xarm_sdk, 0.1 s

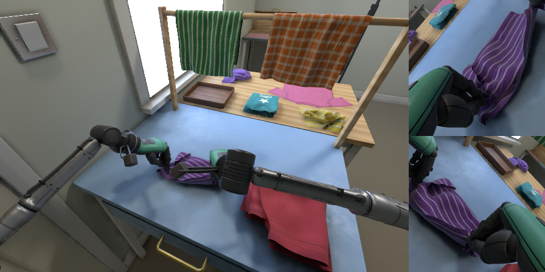R 477 16 854, 10 6 -99, 99 12 10, 0, tips 15 46 123, 22 50 126, 5 49 126, -13 47 122, -28 49 109. L 546 199 804, 2 -6 -100, -69 72 -6, 0, tips 15 -56 118, 23 -54 125, 4 -47 122, -12 -48 121, -28 -50 110. Base. Head 6 32. Camera 155 9 1282, 76 8 -64, 10 -100 -1
right.set_servo_cartesian([477.3, 15.7, 853.7, 174.0, -2.9, 97.4])
right.set_gripper_position(0)
right.move_thumb(15.5, 46.5, 122.7)
right.move_index(22.5, 50.2, 125.7)
right.move_middle(4.7, 48.6, 126.4)
right.move_ring(-12.6, 47.2, 121.8)
right.move_little(-27.6, 49.2, 109.2)
left.set_servo_cartesian([545.9, 198.6, 804.1, -176.5, -1.7, -136.3])
left.set_gripper_position(0)
left.move_thumb(14.8, -55.8, 117.7)
left.move_index(22.9, -54.5, 125.4)
left.move_middle(4.0, -47.5, 122.2)
left.move_ring(-12.2, -48.0, 121.4)
left.move_little(-28.0, -50.2, 109.6)
base.move(0.0, 0.0, 0.0)
head.move(5.7, 31.5)

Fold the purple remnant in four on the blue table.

right.set_servo_cartesian([477.3, 15.7, 853.6, 174.0, -2.9, 97.4])
right.move_thumb(20.4, 80.8, 100.9)
right.move_index(18.2, 25.5, 113.0)
right.move_middle(4.9, 35.1, 118.4)
right.move_ring(-12.6, 47.9, 121.8)
right.move_little(-27.6, 49.4, 109.1)
left.set_servo_cartesian([544.9, 200.4, 813.7, -176.1, -2.1, -135.3])
left.move_thumb(20.4, -76.5, 103.8)
left.move_index(19.4, -33.0, 115.0)
left.move_middle(4.7, -42.4, 119.3)
left.move_ring(-12.2, -47.9, 121.4)
left.move_little(-27.9, -51.0, 109.5)
head.move(5.6, 31.5)
